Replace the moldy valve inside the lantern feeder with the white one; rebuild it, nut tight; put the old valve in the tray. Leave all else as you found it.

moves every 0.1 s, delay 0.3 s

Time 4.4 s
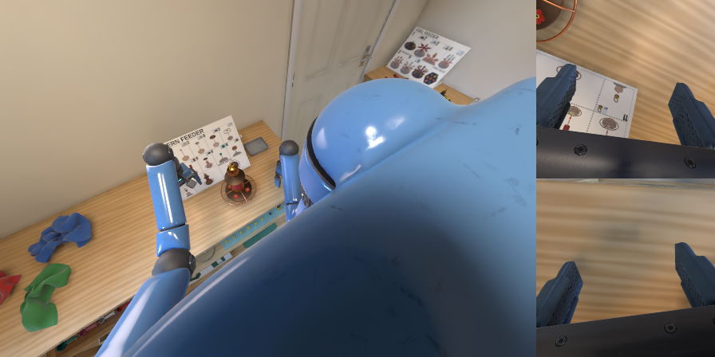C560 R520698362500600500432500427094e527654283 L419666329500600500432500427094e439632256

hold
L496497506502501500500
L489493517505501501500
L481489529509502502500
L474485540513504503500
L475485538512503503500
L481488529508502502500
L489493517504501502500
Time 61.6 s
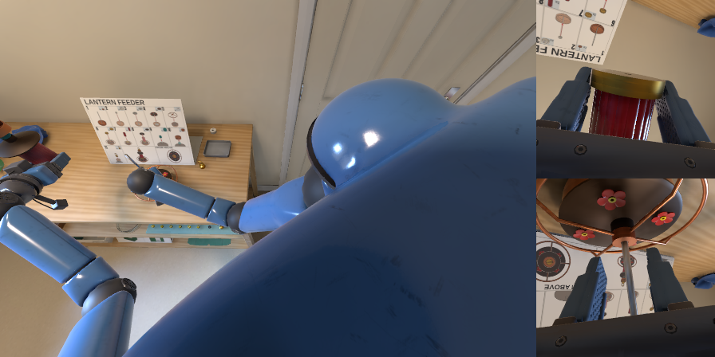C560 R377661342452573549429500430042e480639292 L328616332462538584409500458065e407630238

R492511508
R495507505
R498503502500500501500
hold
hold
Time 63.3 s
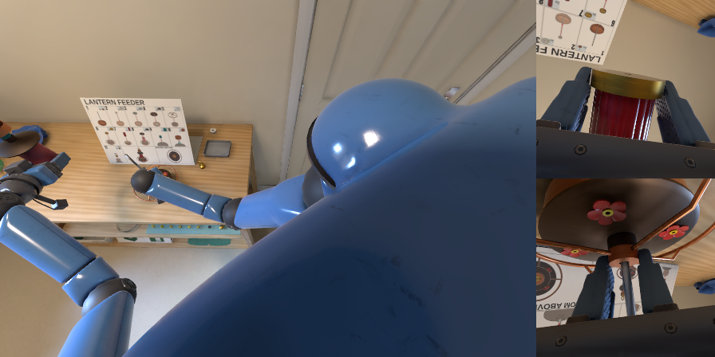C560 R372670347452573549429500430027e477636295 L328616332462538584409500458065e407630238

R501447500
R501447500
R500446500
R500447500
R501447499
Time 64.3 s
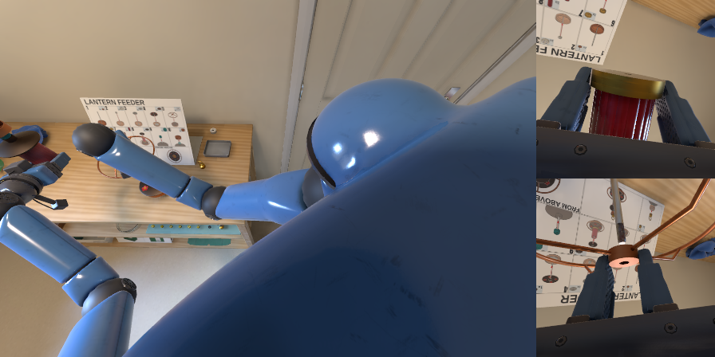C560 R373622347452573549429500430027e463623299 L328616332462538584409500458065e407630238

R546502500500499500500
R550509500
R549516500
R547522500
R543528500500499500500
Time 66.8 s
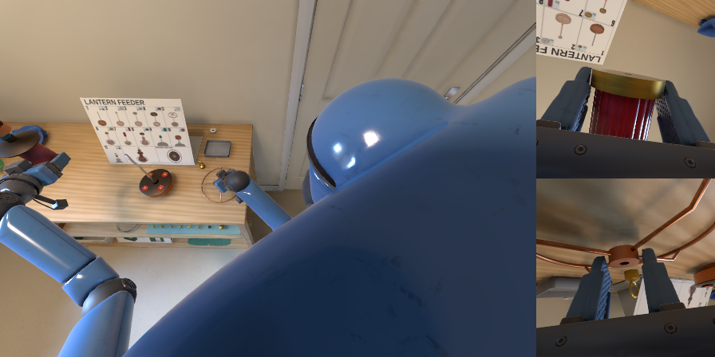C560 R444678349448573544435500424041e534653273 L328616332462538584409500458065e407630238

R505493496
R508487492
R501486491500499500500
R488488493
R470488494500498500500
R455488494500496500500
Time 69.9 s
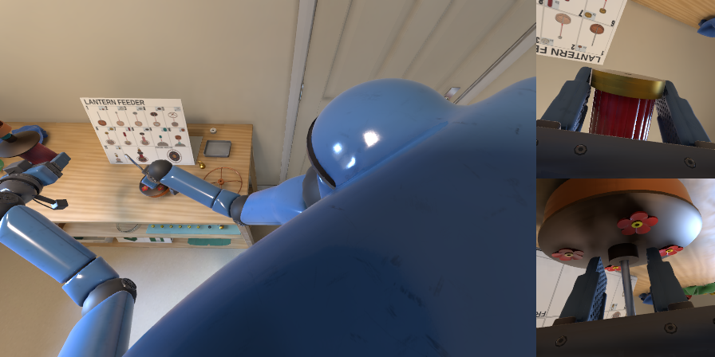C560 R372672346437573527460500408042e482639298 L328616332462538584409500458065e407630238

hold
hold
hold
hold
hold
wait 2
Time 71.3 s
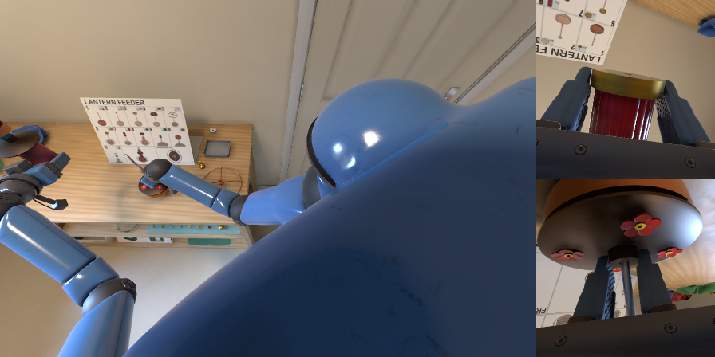C560 R372669346437573527460500408025e482639298 L328616332462538584409500458065e407630238

R501446499
R500447499
R500446500
R501446500
R502450499
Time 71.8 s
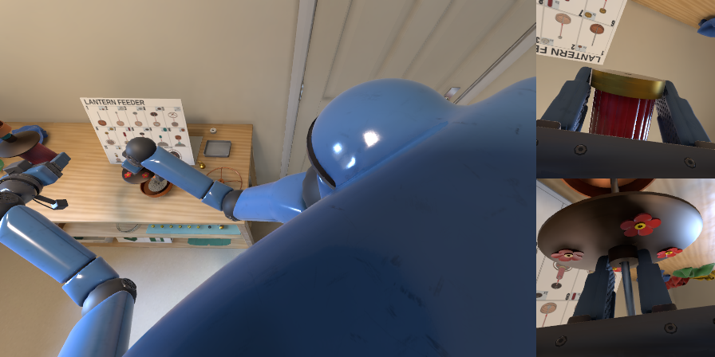C560 R372642346437573527460500408025e476634301 L328616332462538584409500458065e407630238

R505463495
R511478489
R521491478500499500500
R530500469500498500500
R535509466500497500500
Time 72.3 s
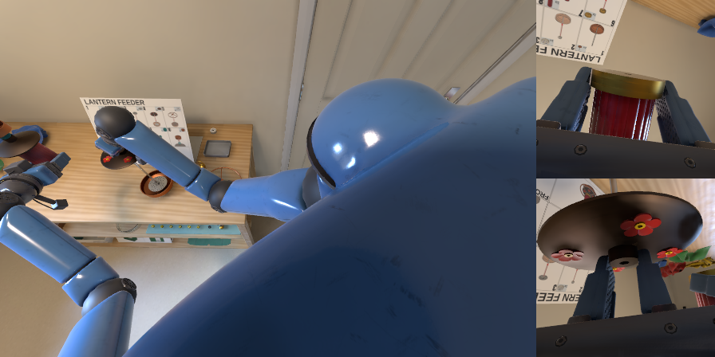C560 R374618345438573527460500408025e467626304 L328616332462538584409500458065e407630238

R535517466500497500500
R531526471
R526534478500499500500
R519543485500499500500
R514548492500499500500
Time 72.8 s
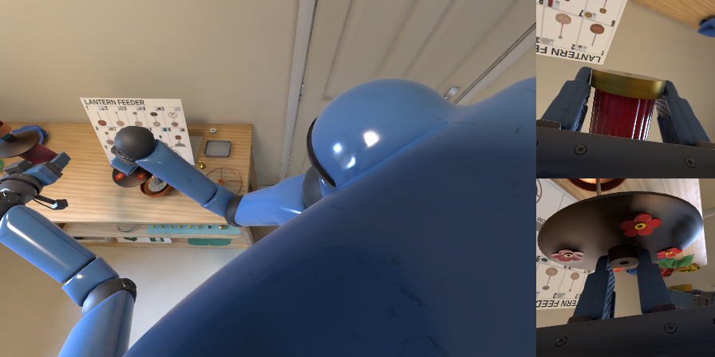C560 R388621330436573525464500407025e477636297 L328616332462538584409500458065e407630238

R511552496500499500500
R510553499500499500500
R511553498500499500500
R512553496500499500500
R509552496500499500500
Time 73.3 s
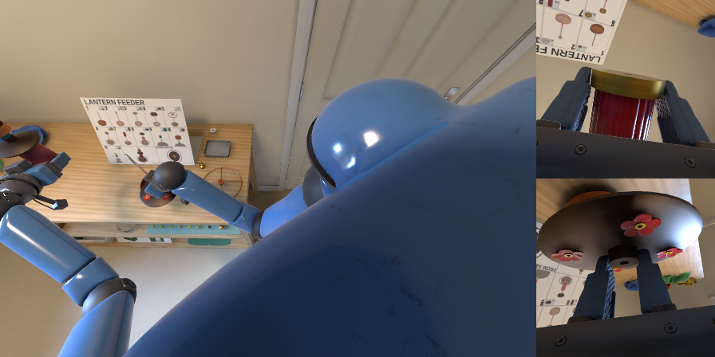C560 R398648323436573523466500406025e498648288 L328616332462538584409500458065e407630238

R506548497
R503536499
R501524499500499500516
R501511499
R501502500
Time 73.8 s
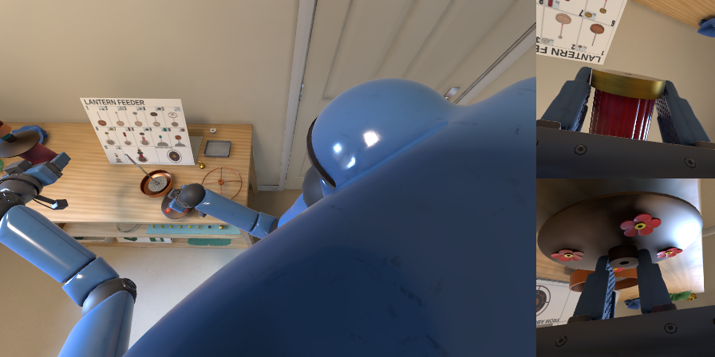C560 R403677321436573522467500406025e513653283 L328616332462538584409500458065e407630238

R501500500
hold
hold
hold
hold
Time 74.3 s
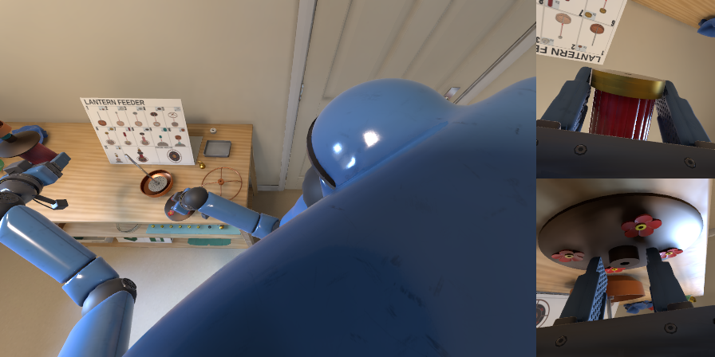C560 R403681321435573522468500405041e515653283 L328616332462538584409500458065e407630238

R506493498
R510487496
R506486500500501500500
R498488506500501500494
R484486515500502500500
R472485523500503499500
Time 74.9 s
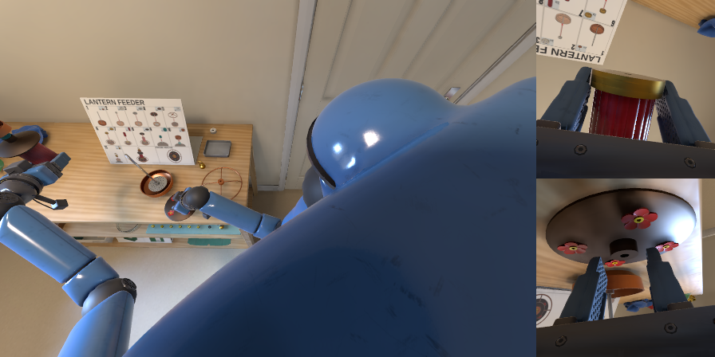C560 R405678321435573522468500405041e517653282 L328616332462538584409500458065e407630238

R465482529500503500500
R464482531500503501500
R467485530500503501500
R471491526501503500500
R478499519501502500500
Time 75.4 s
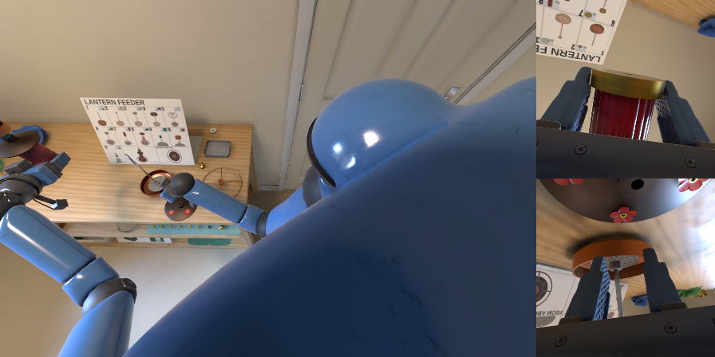C560 R392670332437573525463500407035e503650288 L328616332462538584409500458065e407630238

R484505511
R492505505
hold
R501500499
hold
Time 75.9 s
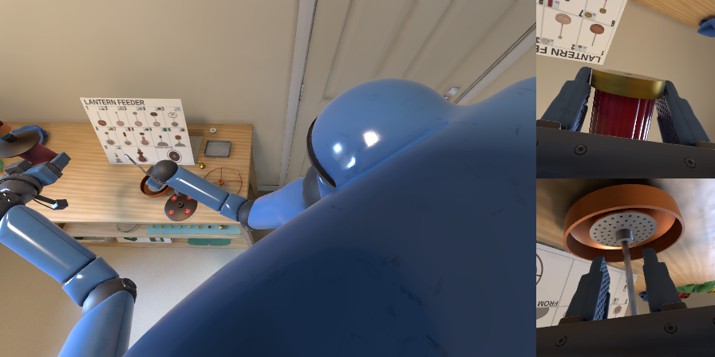C560 R379668343438573527460500408035e488643296 L328616332462538584409500458065e407630238

hold
hold
R496505501
R491511504
R488514505
R487514505
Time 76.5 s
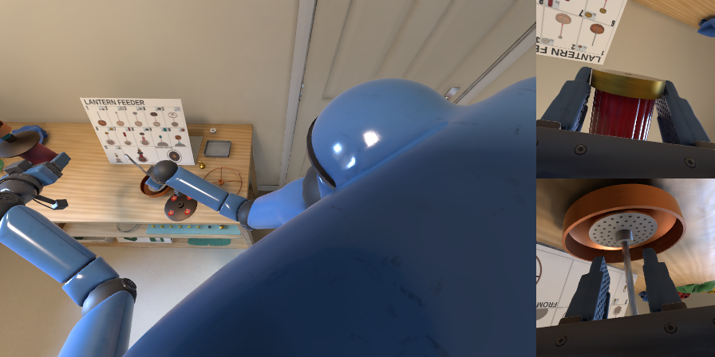C560 R379669343437573527460500408035e487643296 L328616332462538584409500458065e407630238

R490511504
R494507503
R497503501
hold
hold
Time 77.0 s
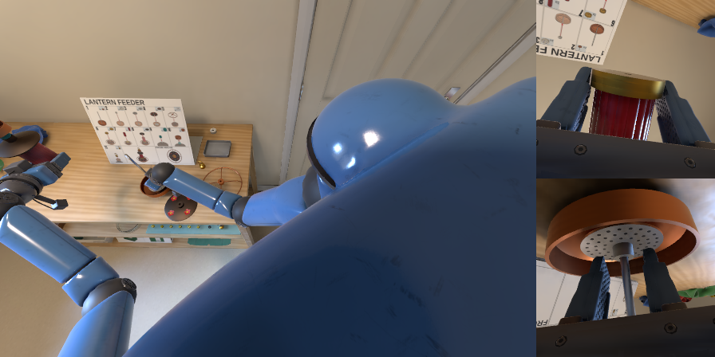C560 R373676346437573527460500408035e483640298 L328616332462538584409500458065e407630238

R501499500500500500477
hold
hold
hold
hold
hold
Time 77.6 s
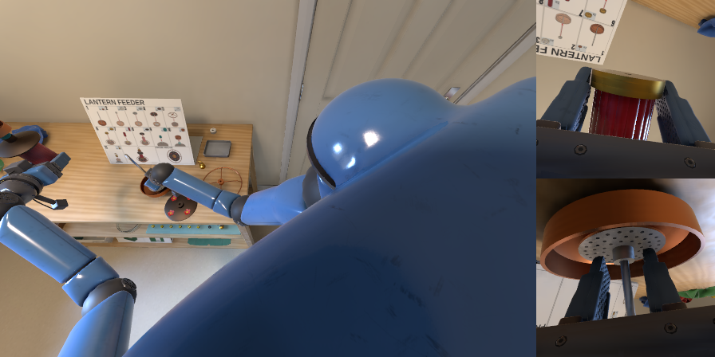C560 R372677346437573527460500408035e482639298 L328616332462538584409500458065e407630238

hold
R501499499500500500493
hold
R500499500500500500504
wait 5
R501486499
R501472499
R500457500
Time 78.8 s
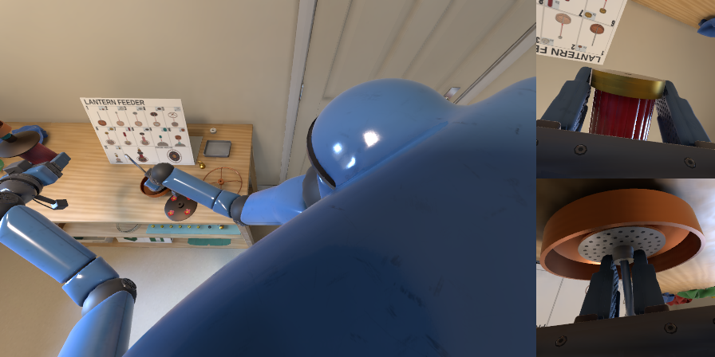C560 R372677346438573527460500408018e482639298 L328616332462538584409500458065e407630238

R500447500
R501443500
R501443499
R500443500
R500443500
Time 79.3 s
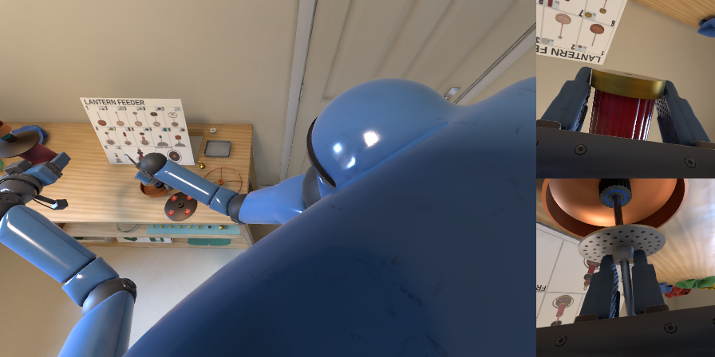C560 R372660346437573527460500408018e480637299 L328616332462538584409500458065e407630238

R501444500
R500447499
R498460495
R495476490
R490491481500498500500
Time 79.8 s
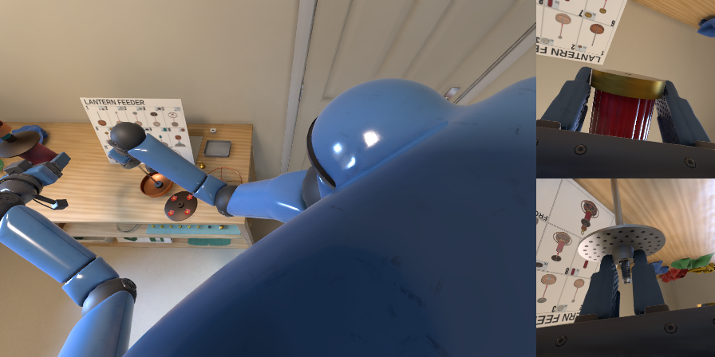C560 R372629346437573527460500408018e470629303 L328616332462538584409500458065e407630238

R485502473500497500500
R481513468500497501500
R479524468500497501500
R480533472500496500500
R483539477500495500500
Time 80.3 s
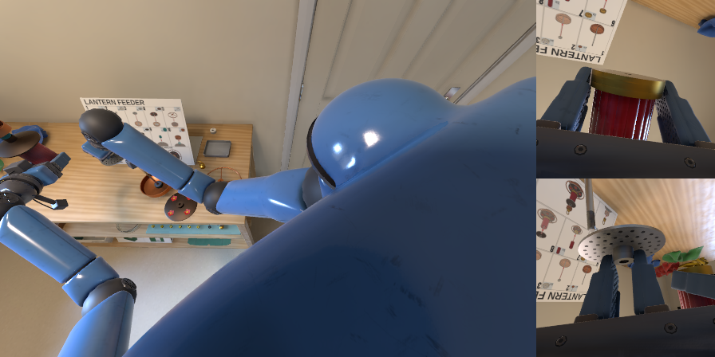C560 R367618338437573526463500407018e464624301 L328616332462538584409500458065e407630238

R486545483500495501500
R488548489500495501500
R489549491500495500500
R490550492500496500500
R492551492500496500500
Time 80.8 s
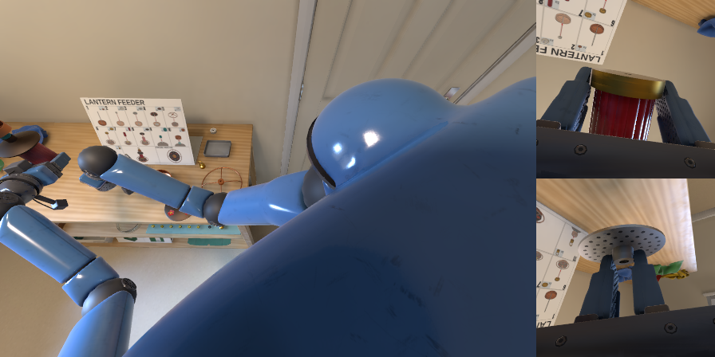C560 R358634325435573521469500405018e466627294 L328616332462538584409500458065e407630238

R493550492500497501500
R496548494500498501500
R499544496
R500533498
R500521500500500500518
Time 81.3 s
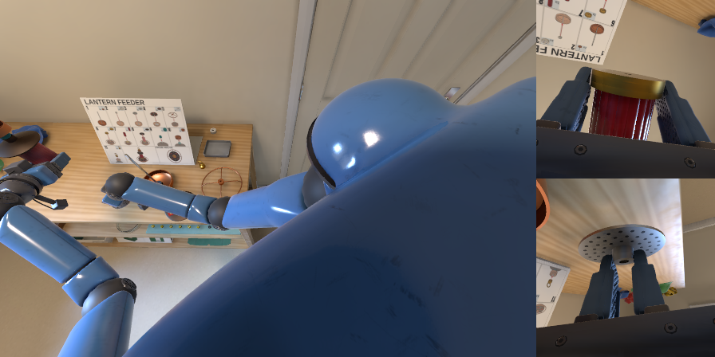C560 R351665319433573516477500403018e468630292 L328616332462538584409500458065e407630238

R501510500
hold
hold
hold
hold
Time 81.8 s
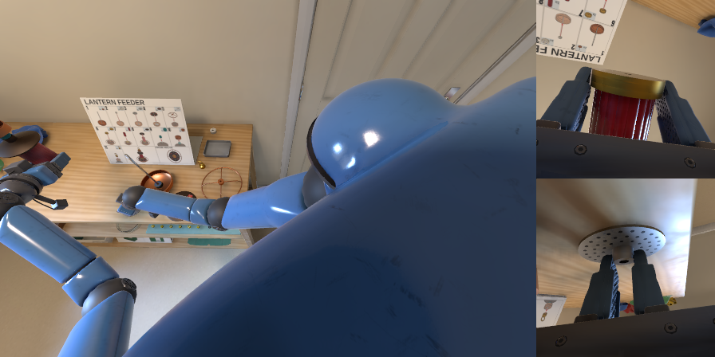C560 R350681318433573515478500402018e467630292 L328616332462538584409500458065e407630238

hold
hold
R506492498
R514484497500500500512
R525480500500501499500
R533477505500503499500
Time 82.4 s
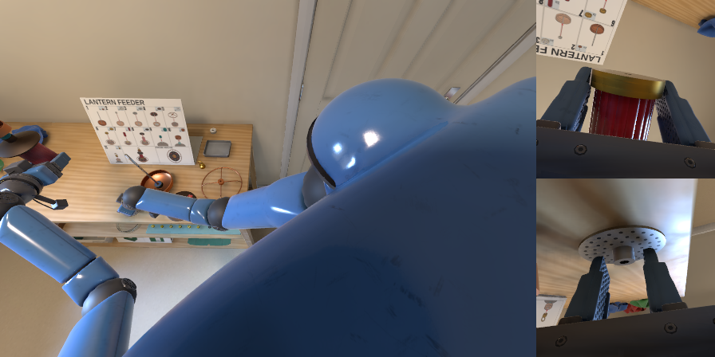C560 R351681318433573515478500402036e467630292 L328616332462538584409500458065e407630238

R540480513500505499500
R544485521500507499500
R541490529500509500500
R534495534500509501500
R523500537500507501500
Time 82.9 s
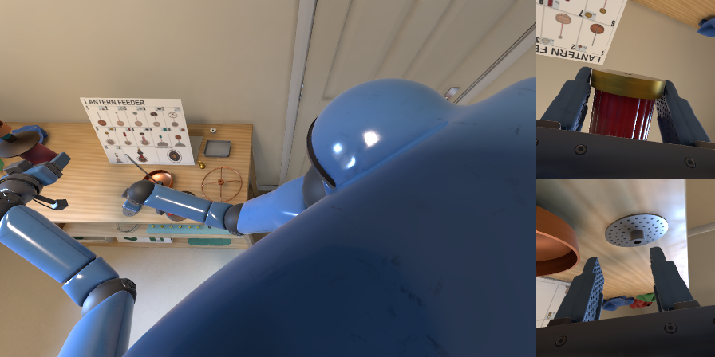C560 R365671321435574518474500403048e480639291 L328616332462538584409500458065e407630238

R512505536500505501500
R501509527
R495511516501501500500
R496507507
hold
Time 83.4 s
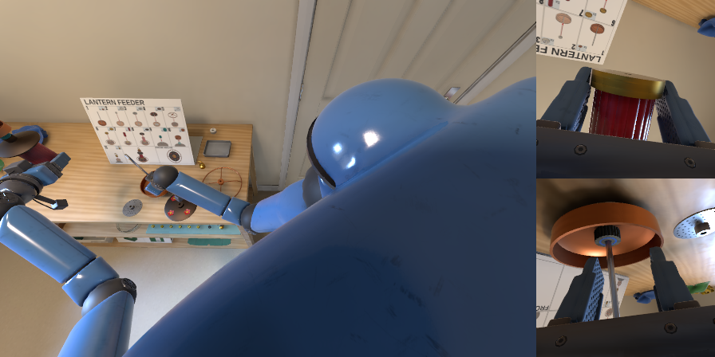C560 R380669339437573526461499408048e490644294 L328616332462538584409500458065e406630238

hold
hold
R500499499
hold
R499499499
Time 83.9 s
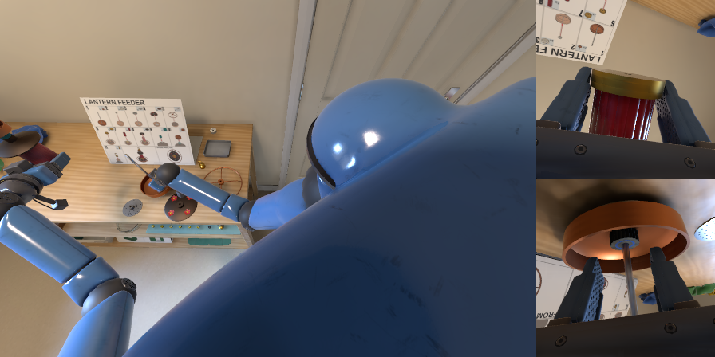C560 R379673343437573527460500408048e488643296 L328616332462538584409500458065e407630238

hold
hold
hold
R496505502
R490511504
R487514506
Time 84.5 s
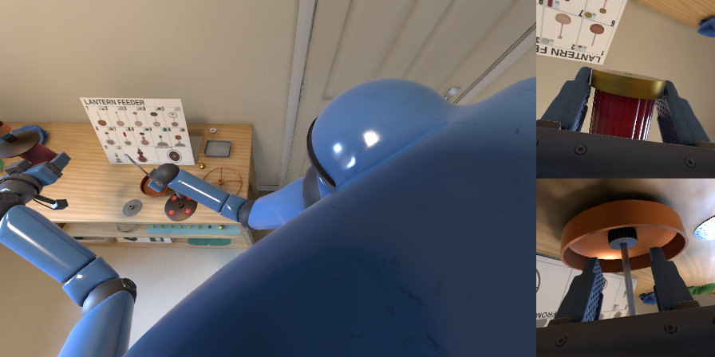C560 R379673343437573527460500408048e488643296 L328616332462538584409500458065e407630238

R488515506
R490511504
R494507502
R497503501
hold
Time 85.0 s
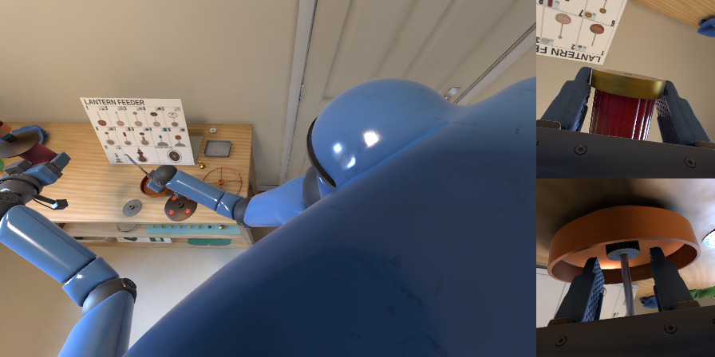C560 R373679345437573527460500408048e484640297 L328616332462538584409500458065e407630238

hold
R501499500500500500494
hold
hold
R501499499500500500494
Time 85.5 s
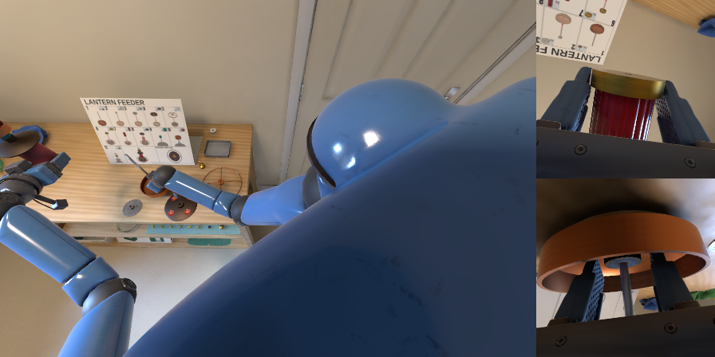C560 R371681346437573527460500408048e482639298 L328616332462538584409500458065e407630238

hold
R500499500500500500494
R500499500
R500499500500500500494
hold
